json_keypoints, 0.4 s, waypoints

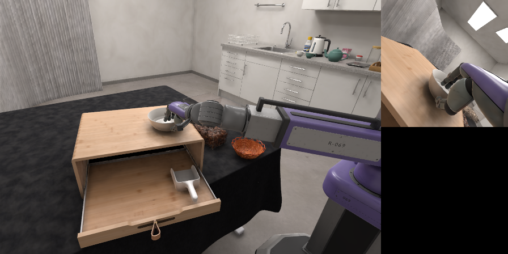R 476 -568 217, 2 -52 -85, 3 -85 52, 30, tips 15 25 122, 21 71 124, 4 70 123, -13 71 120, -27 72 108. Camera 849 60 594, -53 -70 -47, -81 58 4
{"arm": {"points": [474.0, -505.1, 319.4, 475.1, -546.5, 204.0, 476.7, -589.1, 230.2], "thumb": [15.3, 25.1, 121.7], "index": [20.5, 70.5, 123.6], "middle": [4.4, 69.9, 122.9], "ring": [-12.5, 70.5, 119.5], "little": [-27.4, 72.3, 107.9]}}

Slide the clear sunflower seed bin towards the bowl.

{"arm": {"points": [455.4, -493.0, 351.7, 456.3, -530.4, 234.9, 458.0, -573.7, 259.4], "thumb": [15.0, 24.9, 121.6], "index": [20.5, 70.7, 122.7], "middle": [4.7, 69.6, 123.1], "ring": [-12.5, 70.6, 119.5], "little": [-27.1, 72.0, 108.2]}}
